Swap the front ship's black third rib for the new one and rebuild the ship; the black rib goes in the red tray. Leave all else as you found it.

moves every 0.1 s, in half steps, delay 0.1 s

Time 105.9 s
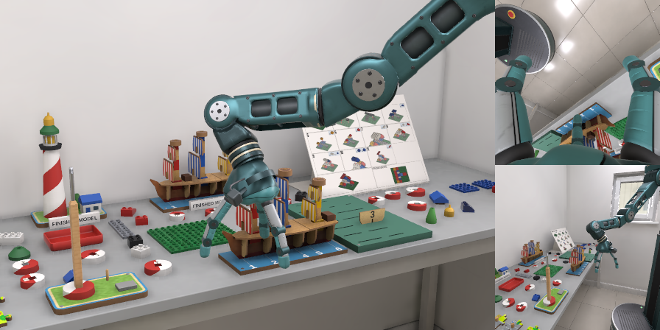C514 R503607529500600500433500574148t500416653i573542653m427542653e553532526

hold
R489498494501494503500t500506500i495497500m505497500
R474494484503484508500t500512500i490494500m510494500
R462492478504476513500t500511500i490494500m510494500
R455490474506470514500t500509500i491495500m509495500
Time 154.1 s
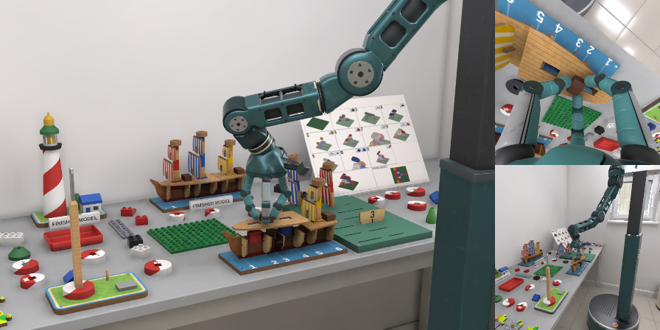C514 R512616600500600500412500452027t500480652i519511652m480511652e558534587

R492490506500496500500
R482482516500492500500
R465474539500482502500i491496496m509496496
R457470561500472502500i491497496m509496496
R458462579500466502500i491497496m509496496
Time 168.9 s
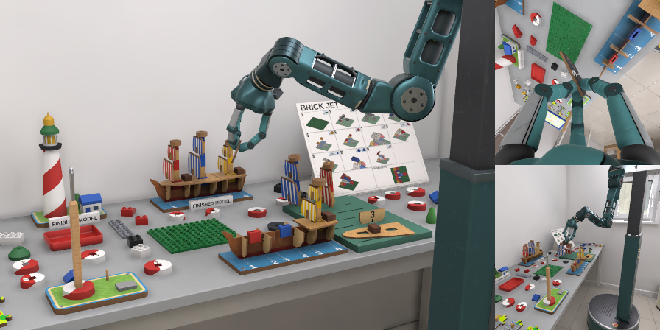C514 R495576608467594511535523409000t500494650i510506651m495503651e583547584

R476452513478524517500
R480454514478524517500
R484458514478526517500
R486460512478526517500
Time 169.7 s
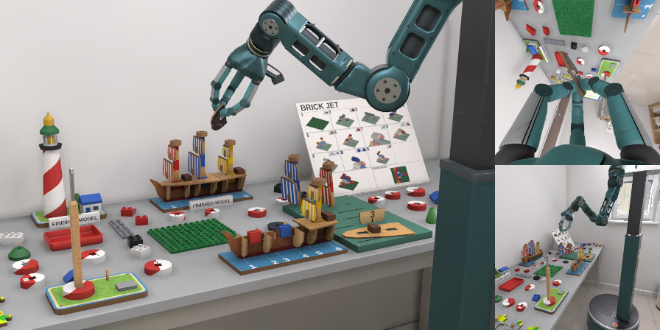C514 R486557613446584498497496400000t500494650i510506651m495503651e573543589

R492468508478524517500
R492468510478524517500
R490466510478526515500
R488464512478526515500
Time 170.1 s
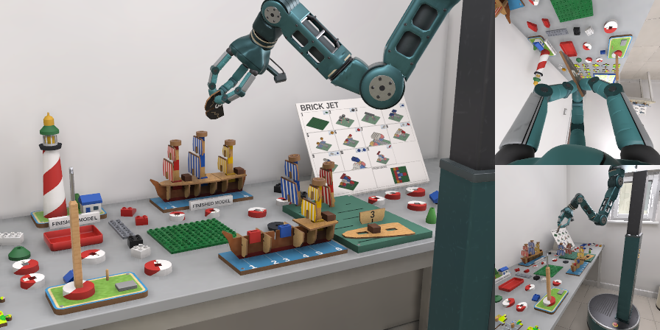C514 R484550615435575496481479404000t500494650i510506651m495503651e571542591

R484458514478526515500
R482454516478524515500
R480456514482520512500
R482462514488514510500
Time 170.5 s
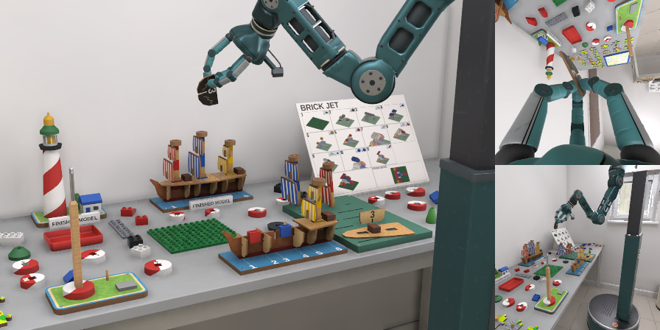C514 R480540618425566498466459416000t500494650i510506651m495503651e564538594

R488478508494508506500
hold
hold
hold
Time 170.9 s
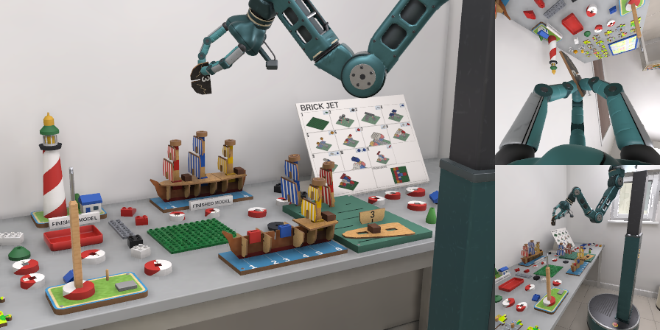C514 R478536620423563499463454419000t500494650i510506651m495503651e562537595

B498500503
B494500513
B489500528
R500498494 B483499543
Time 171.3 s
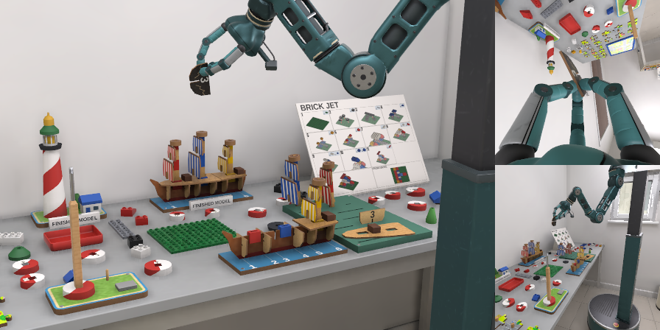C514 R477536615423564497465454418000t500494650i510506651m495503651e562537593

B478499555
R499496490 B474499562
R501498494 B471498568
B470498573
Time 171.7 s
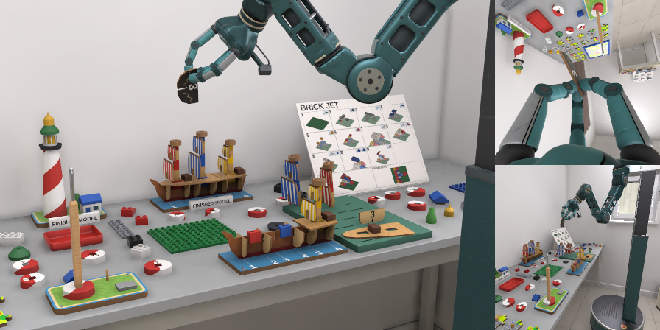C514 R473536582424564484479454413000t500494650i510506651m495503651e561537577

B470498573
B472498568
B475499563
B479499553
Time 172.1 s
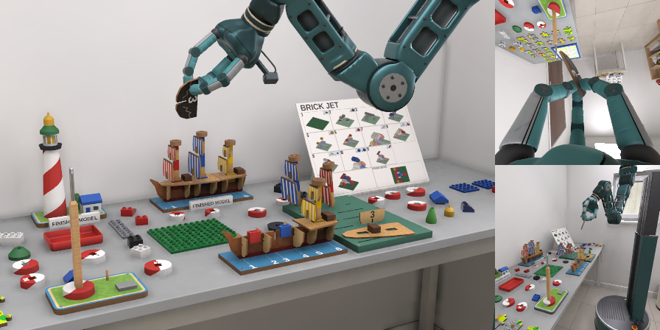C514 R478536540429564469498454411000t500494650i510506651m495503651e565537553

B484499542
B489500529
R499500506 B496500514
R498500508 B505500508
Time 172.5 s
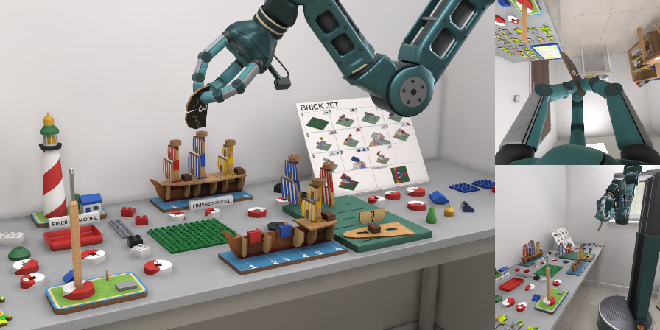C514 R483536520433564462507455411000t500494650i510506651m495503651e569537541

B518500513
B532500522
R492504505 B544501532
B554502538
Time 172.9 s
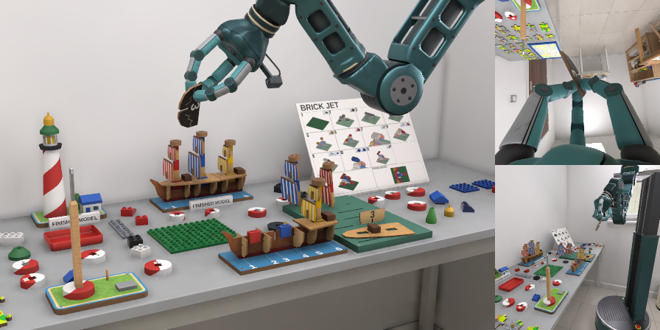C514 R477535522434563459512455412000t500494650i510506651m495503651e561537546

B561503540
B564503540
R498500499 B564503540
B561503538
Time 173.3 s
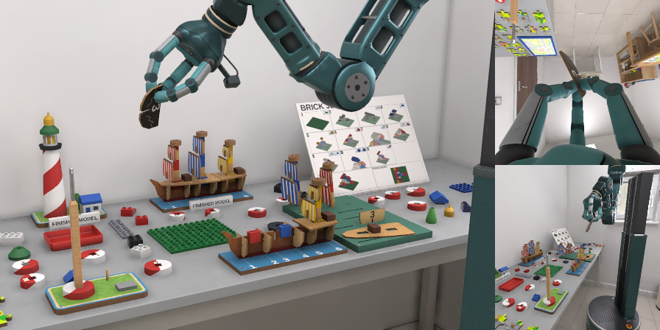C514 R459536522440564451522454414000t500494650i510506651m495503651e541537555

B555502533
B546502527
R504498498 B535501521
B522501513
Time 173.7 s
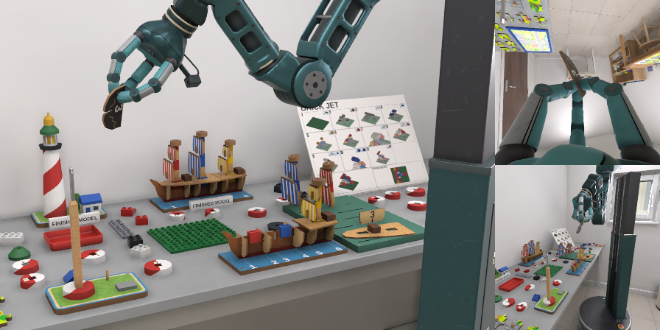C514 R447536521444564446528454416000t500494650i510506651m495503651e528537561

R507498499 B509501504
hold
hold
hold
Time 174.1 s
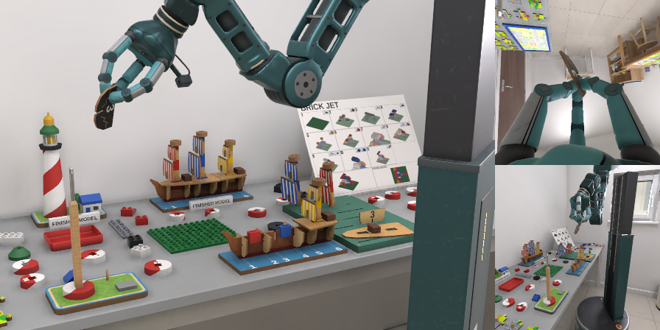C514 R445536521445564446530454416000t500494650i510506651m495503651e523537562

hold
hold
hold
hold
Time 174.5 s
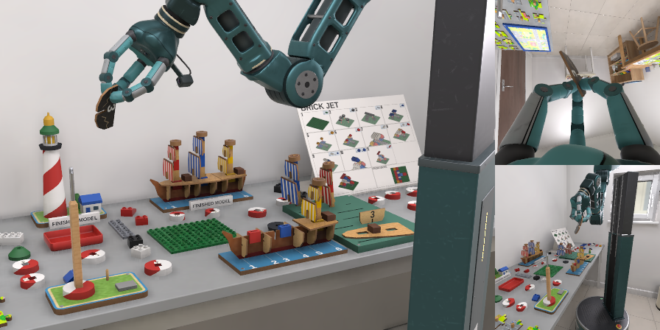C514 R445536522445564446530454416000t500494650i510506651m495503651e523537562

hold
B500500500
R500506500
R499514501e500514500
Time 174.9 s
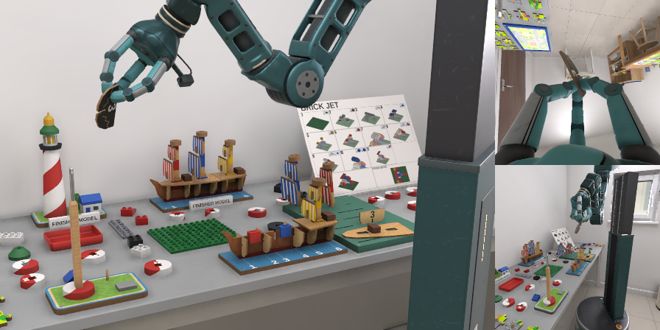C514 R445536521445563446530454416000t500494650i510506651m495503651e523537562

R499524501e499526499
R500532500e499536499
R500538500e500540500
R500548500e503544503
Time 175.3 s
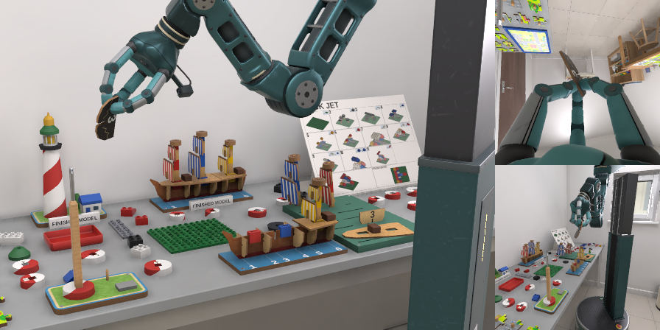C514 R445542522445563446530454416000t500494650i510506651m495503651e523541562

R500552500e506546503
R500548500e504544501
R500542500e500542500
R500540500e500542500
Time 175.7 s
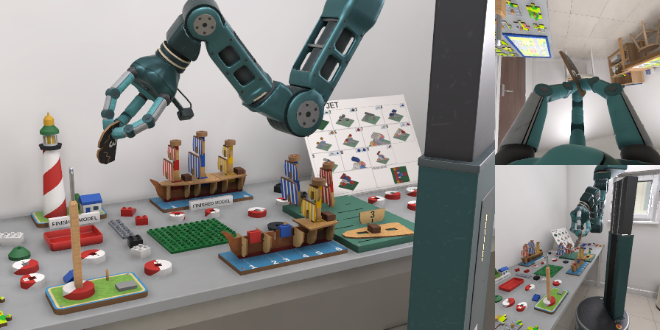C514 R445552521445564446530454416000t500494650i510506651m495503651e524551563

R500542500e500542500
R500540500e500542500
R501542501e500542500
R501540501e500542500
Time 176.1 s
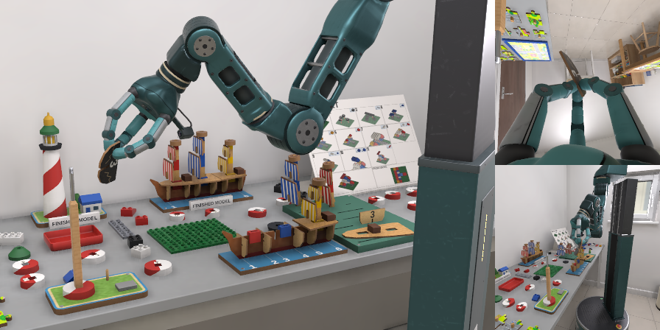C514 R445562521445563446530454416000t500494650i510506651m495503651e524562563

R500542500e500542500
R500540500e499542499
R500544500e500544500
R500542500e499542499
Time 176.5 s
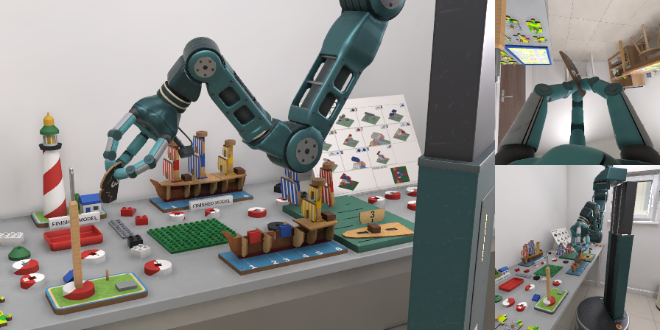C514 R445570522445564446530454416000t500494650i510506651m495503651e524568563

R500542500e500542500
R500540500e499542499
R500544500e500544500
R500544500e500544500
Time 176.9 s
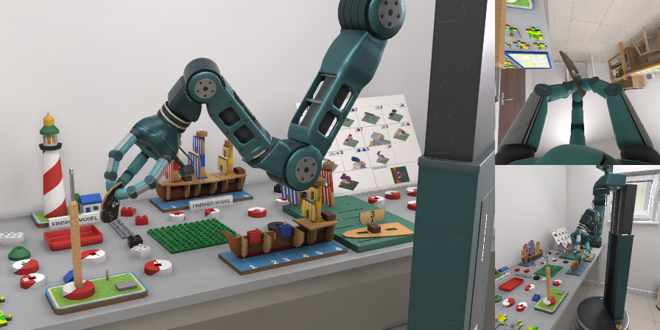C514 R445579521445564446530454416000t500494650i510506651m495503651e524577563

R500544500e500544500
R500542500e500544500
R500542500e500544500
R501542501e500544500
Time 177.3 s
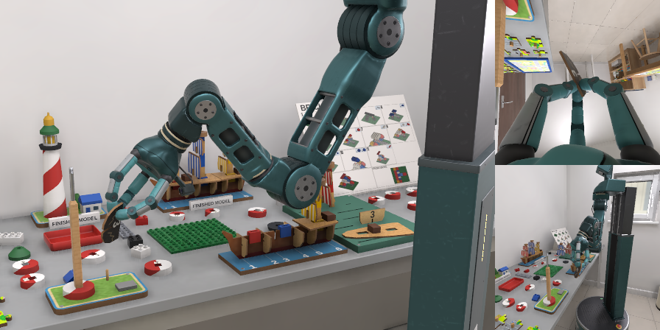C514 R445589521445563446530454416000t500494650i510506651m495503651e524589563

R501544501e500544500
R500544500e500544500
R500538500e497542497
R500530500e493538496
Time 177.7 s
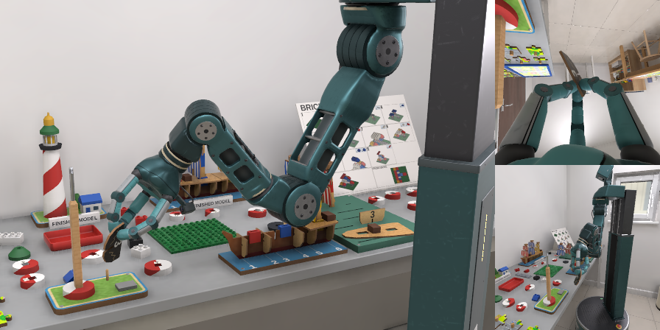C514 R445597522445564446530454416000t500494650i510506651m495503651e524596563

R500520500e494526497
R500510500e499512499
hold
hold
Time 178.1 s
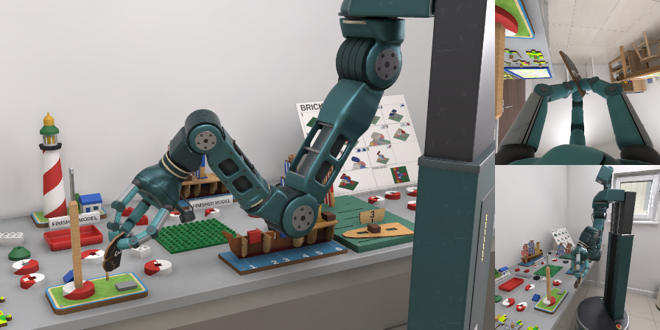C514 R445601521445563446530454416000t500494650i510506651m495503651e523602562

R500510520494506500500
R498518541490512499500
R498522561486520500500
R497524571482528501500
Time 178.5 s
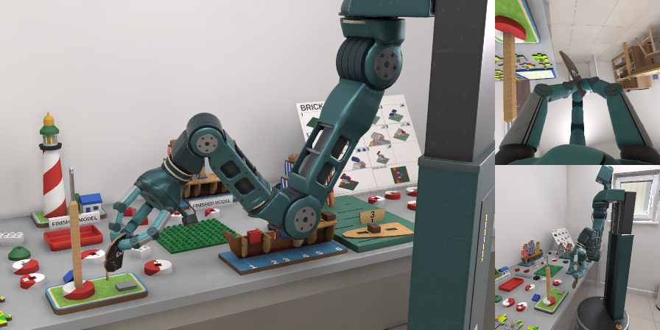C514 R445604529441560447523449417000t500494650i510506651m495503651e526604567

R492524572479532501500
R490518569480534500500
R485512565482534501500
R483510562482534501500
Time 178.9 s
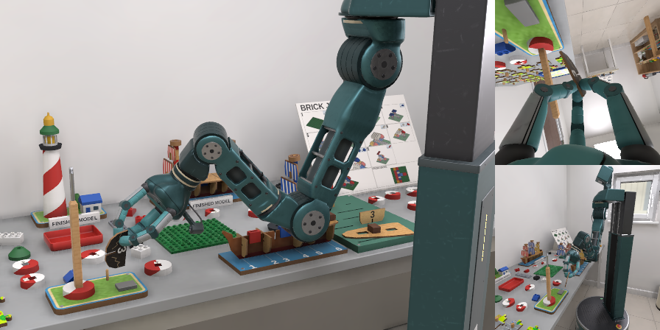C514 R442607544428552454504437422000t500494650i510506651m495503651e531608574

R478506561480534500500
R477500559480534500500
R474498556480532500500
R471498554480532500500
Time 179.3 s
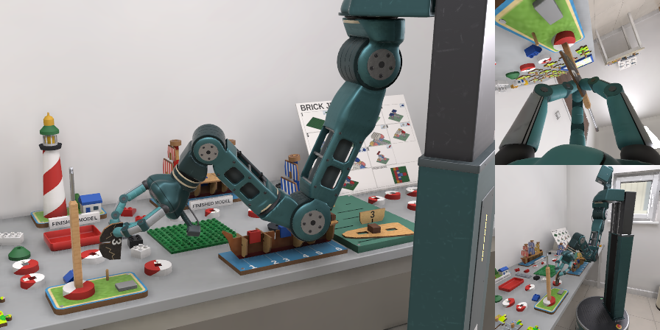C514 R438607555419547464488428432000t500494650i510506651m495503651e532609577

R468494553479532498500
R467492552479532498500
R466490551477532500500
R466490551477532500500
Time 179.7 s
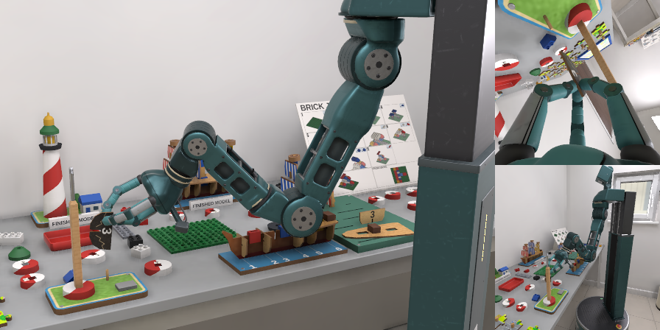C514 R430606568412543478472418451000t500494650i510506651m495503651e527607580

R464488549479532498500
R464490549479532498500
R464490546477530500500
R464490546476530498500
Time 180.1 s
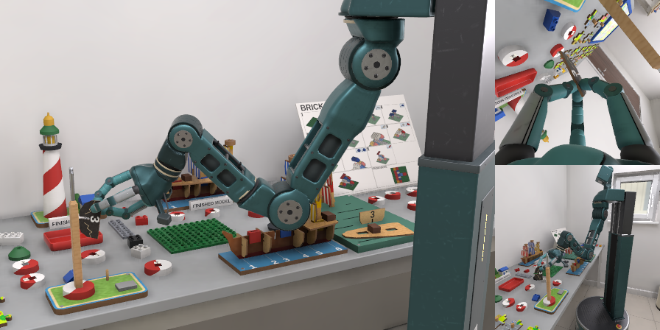C514 R423604577409541491463412469000t500494650i510506651m495503651e522605582

R466492545476530498500
R467492544476530498500
R469494542476528498500
R469496542476528498500
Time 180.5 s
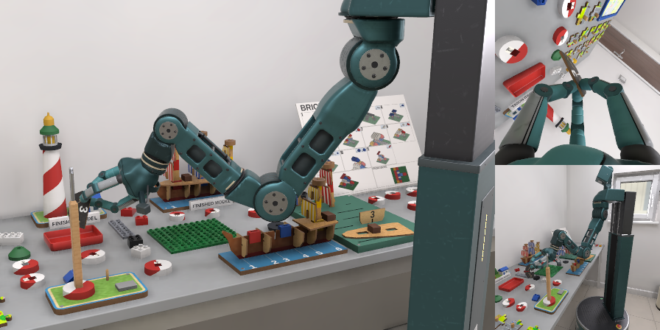C514 R415602588409542505458409497000t500494650i510506651m495503651e514600585

R470500541476530498500
R471500539475528500500
R474502539473528498500
R477504539475528497500
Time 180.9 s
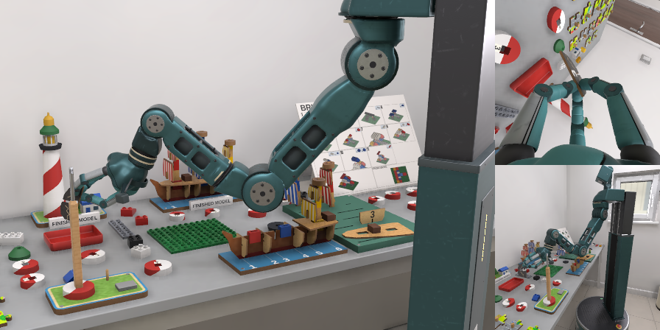C514 R410602596411544514459411519000t500494650i510506651m495503651e510597588

R477506539475528497500
R480508537473528498500
R481510535473528498500
R484512535475526500500
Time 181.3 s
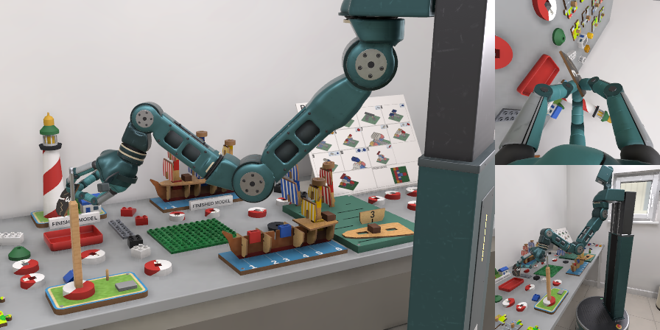C514 R405604605417550524465419547000t500494650i510506651m495503651e504592593

R484514535473526498500
R487516535473528498500
R488516534473528498500
R491520531473526498500
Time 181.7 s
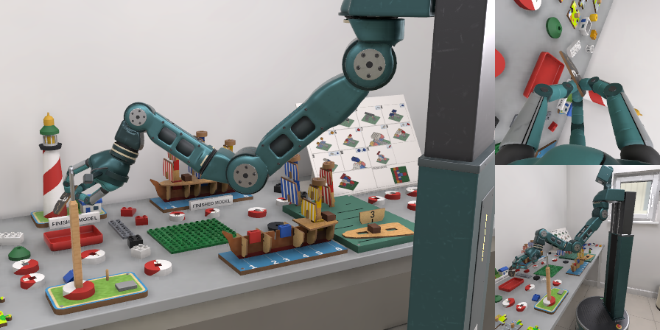C514 R402607612422555530474429565000t500494650i510506651m495503651e502589596

R491522531473526498500
R494524531472526497500
R496524530472526497500
R497524528473526498500
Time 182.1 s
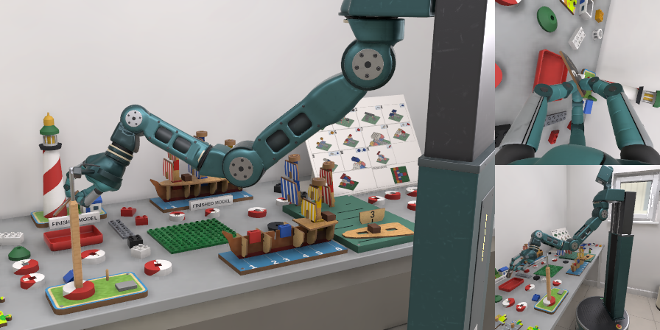C514 R401612618429563532488444582000t500494650i510506651m495503651e501587600

R500526525473526498500
R501528524472526497500
R500526520472526497500
R500526517475524497500
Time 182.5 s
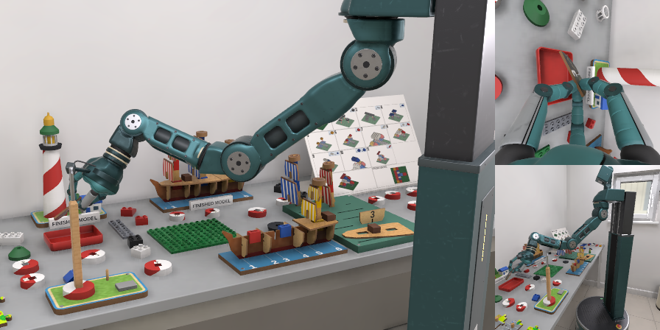C514 R401619624438572531506464593000t500494650i510506651m495503651e500584604

R500528508483516497500
R501528504490508499500
R501518501
hold
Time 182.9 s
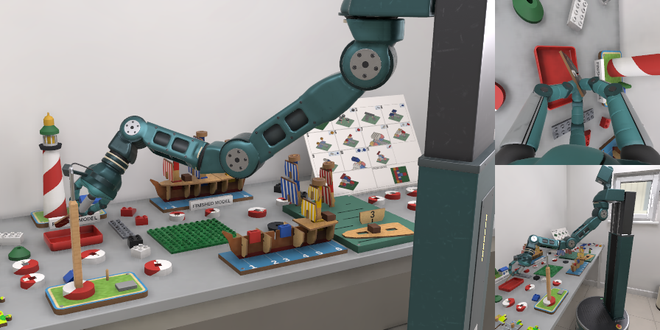C514 R401624625442576530513473595000t500494650i510506651m495503651e499583606

R500500497500500500500
hold
R500500500
hold
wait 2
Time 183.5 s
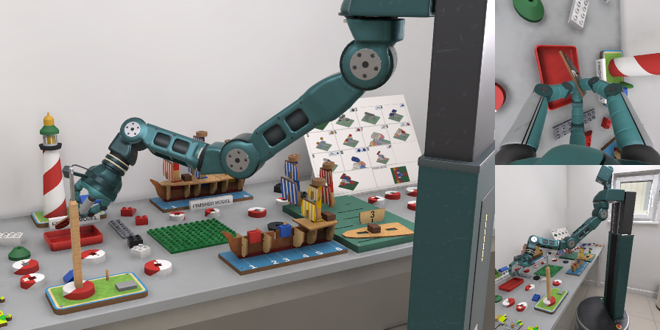C514 R401624625442576530513473595000t500494650i510506651m495503651e499584606

R500510497
R500522497
R500532497
R499530499
R499522499
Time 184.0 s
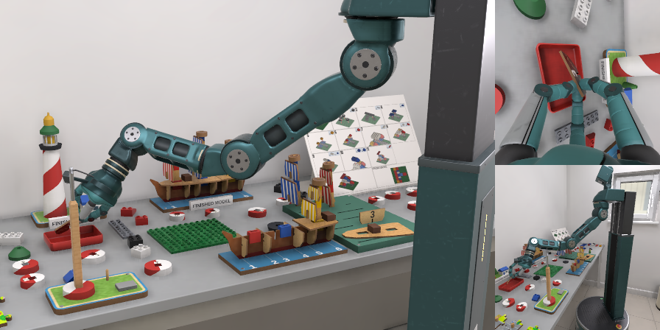C514 R401629625442576530513473595000t500494650i510506651m495503651e500584605

R500512500
R500504500
R500502500
hold
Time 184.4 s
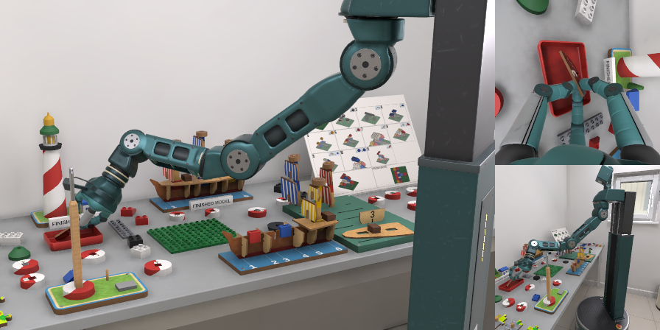C514 R401631625442576530513473595000t500494650i510506651m495503651e500584605

hold
Rt500522485m528484475
Rt500515490i477487483m520488483
R500498500t500500498i493496495m503498496
Rt500489502i504502501m491505502
Rt500489502i506503501m489506502
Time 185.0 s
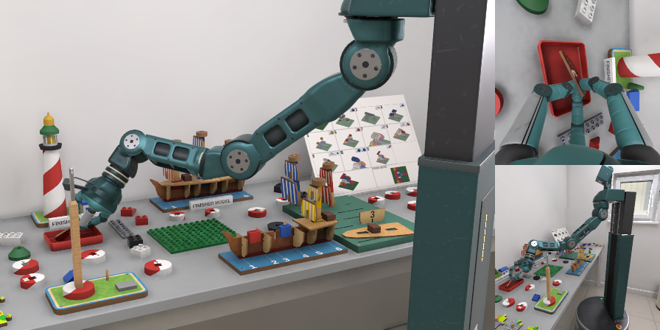C514 R401631625442576530513473595000t500493650i511506651m495503650e500584605

Rt500491502i506503501m489506502
Ri504502501m494503501
Ri501501500m498501500
hold
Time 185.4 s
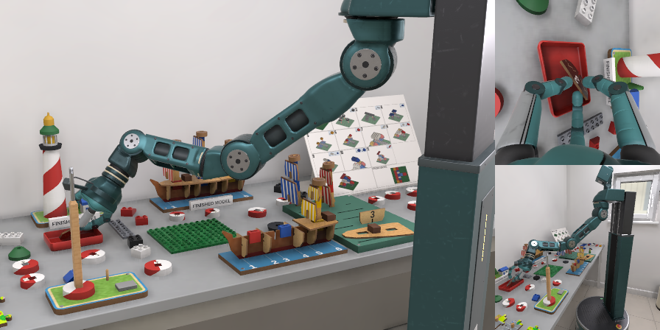C514 R401631625441576530513473595021t500481652i517510652m484509652e500584605

hold
hold
Rt500501500
hold
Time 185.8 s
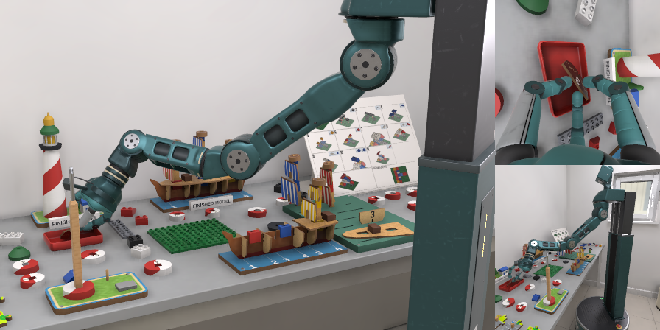C514 R401631625441576530513473595021t500481652i516509652m484509652e500584605

hold
R510490496
R517480492
R521474490
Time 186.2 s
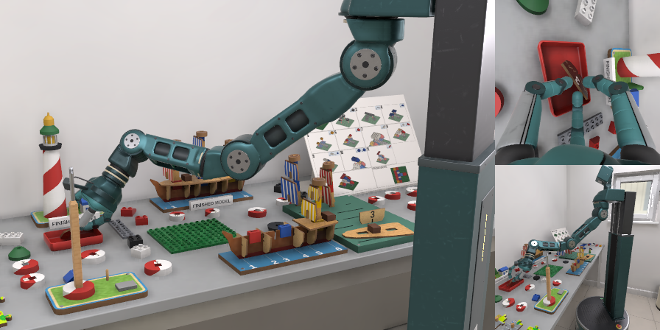C514 R401630624441575530513473595020t500482652i516509652m484509652e500585605

R523472489501500499500t500501500i499499500m501499500
R523470489507496499500t500503498i496498498m504498498
R523468492514490497500t500501500i499499500m501499500
R521466499521482496500t500503499i496498498m504498498
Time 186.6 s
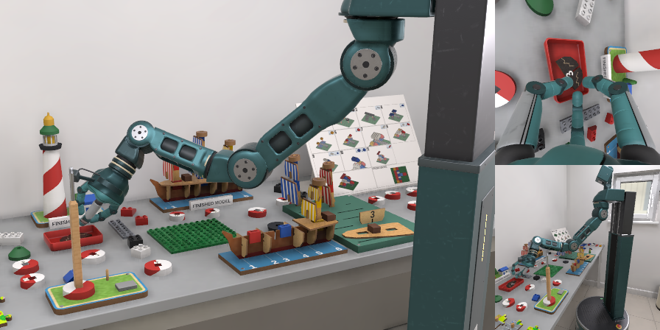C514 R406624622441575531511469595016t500484651i514508651m486508651e504590603

R521468504524478493500t500507498i491495496m509495496
R520470509523478495500t500498501i501501501m499501501
R514472511521482496500
R508484509513490496500t500495502
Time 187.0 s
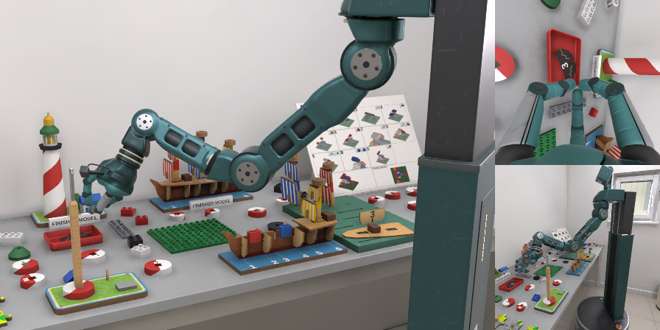C514 R410618623439572533497456590006t500488651i509505650m491505649e505590602

R503494503504496499500
hold
hold
hold
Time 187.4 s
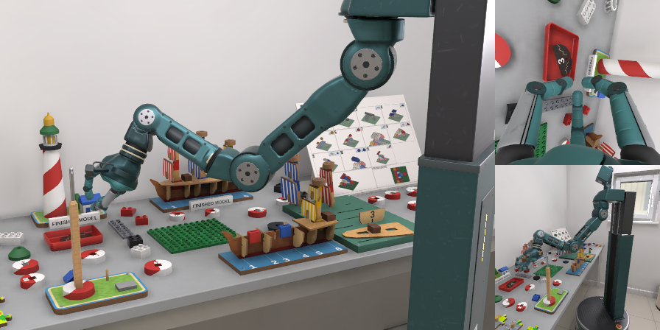C514 R411616624438571535492451587018t500483653i515508652m485508652e505590602

R500496500
R500486500e499486499
R500476500e500474500
R500468500e500464500
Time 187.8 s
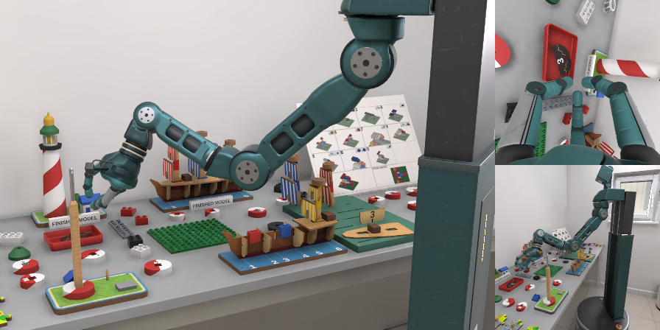C514 R411614624438571535493451587018t500483653i515508652m485508652e505589603

R500462500e500460500
R500452500e497456500
R500444500e496454501
R500450500e497456500
